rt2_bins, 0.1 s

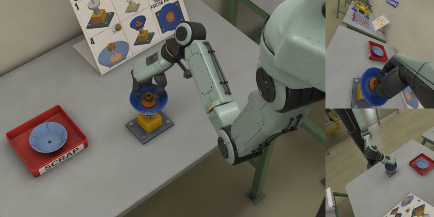R 555 -155 159, 0 0 -100, 77 64 0, 11, tips 20 35 149, 20 77 150, 8 53 78, -14 51 70. Base. Camera -127 683 1442, 37 -50 -78, -81 -59 -1

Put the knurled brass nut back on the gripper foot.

0 128 128 126 128 128 128 255 128 128 128 128 128 128 128 128 128 128 128 128 128 128 128
